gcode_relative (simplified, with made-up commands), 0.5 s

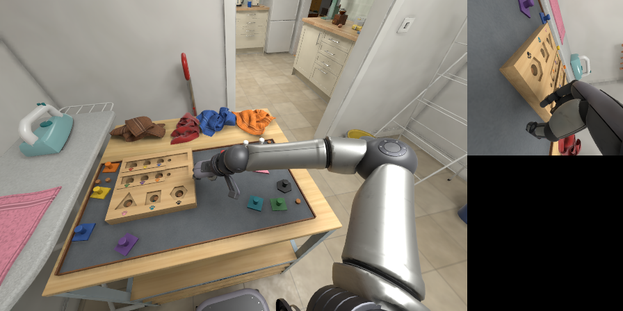R 484 3 921, 37 -2 -93, 24 97 8, 19, tips 13 17 105, 13 61 105, 5 36 62, -8 34 55. Base. Head -12 47. Camera 129 -19 1400, 67 -15 -73, -21 -98 0

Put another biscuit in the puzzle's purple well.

G91 G1 X-50.9 Y-123.3 Z0.2 A2.4 B9.5 C-13.7 S18.8
